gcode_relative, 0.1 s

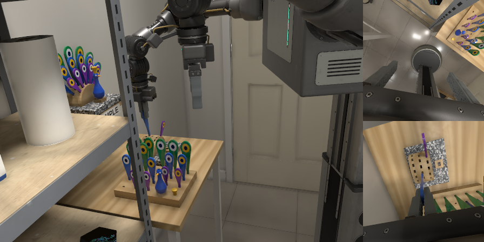R 563 -381 202, -2 -4 -100, -94 35 0, 5. L 362 138 440, 0 0 -100, 0 -100 0, 110. Base. Camera 382 836 663, 2 -93 -38, -100 1 -8

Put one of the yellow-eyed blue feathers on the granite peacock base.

T1 G91 G1 X0.0 Y0.0 Z0.0 A0.0 B0.0 C0.0 S0.3
